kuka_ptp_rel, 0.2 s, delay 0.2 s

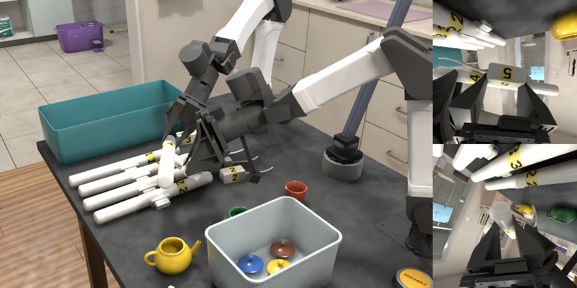R joints 23 -15 136 1 81 -43, 414 -150 124, 70 47 -53, -71 48 -51, 29. L joints 53 12 116 -10 121 -1, 421 -29 125, 87 -30 -39, 41 87 25, 59. Camera 771 695 629, -43 -76 -49, -87 49 0

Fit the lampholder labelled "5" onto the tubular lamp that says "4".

R: PTP_REL {A1 0.09, A2 0.00, A3 0.00, A4 0.00, A5 0.00, A6 0.00}
R: GRIP(18.7)
L: PTP_REL {A1 -0.20, A2 0.28, A3 -0.67, A4 0.30, A5 -0.15, A6 -0.14}
L: GRIP(49.1)
